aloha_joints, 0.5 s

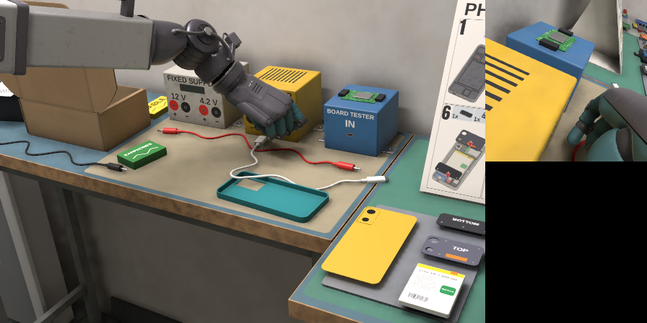R joints 23 73 176 -39 -48 95, 710 -354 24, 34 -1 -94, -2 -100 0, 6, tips 17 29 104, 18 66 105, 7 34 80, -9 31 75, -18 31 66. Torso joints 715. Base. Camera -192 -838 505, 75 47 -46, 50 -86 -8
[0.393, 1.279, 0.176, -0.673, -0.837, 1.659, 0.06, 0.017, 0.029, 0.104, 0.018, 0.066, 0.105, 0.007, 0.034, 0.080, -0.009, 0.031, 0.075, -0.018, 0.031, 0.066, 0.715, 0.000, 0.000, 0.000]

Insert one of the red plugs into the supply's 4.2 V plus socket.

[0.394, 1.279, 0.175, -0.673, -0.837, 1.658, 0.06, 0.017, 0.029, 0.104, 0.018, 0.066, 0.105, 0.007, 0.036, 0.086, -0.009, 0.031, 0.077, -0.018, 0.032, 0.071, 0.715, 0.000, 0.000, 0.000]
